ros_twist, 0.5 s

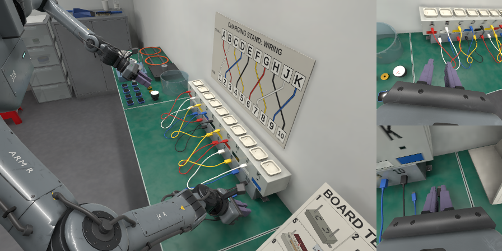R 615 -327 37, 77 1 -64, 1 -100 0, 12. L 463 353 187, 72 -25 -64, -33 -94 0, 30. Base. Camera 294 -663 713, 27 74 -61, 94 -34 1

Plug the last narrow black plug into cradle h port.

right_twist: {linear: {x: 0.007, y: 0.084, z: 0.182}, angular: {x: 0.01, y: 0.01, z: 0.00}}
right_gripper: {position: 0.000}
left_twist: {linear: {x: 0.000, y: 0.000, z: 0.000}, angular: {x: 0.00, y: 0.00, z: 0.00}}
left_gripper: {position: 0.030}
cmd_vel: {linear: {x: 0.000, y: 0.000}, angular: {z: 0.000}}
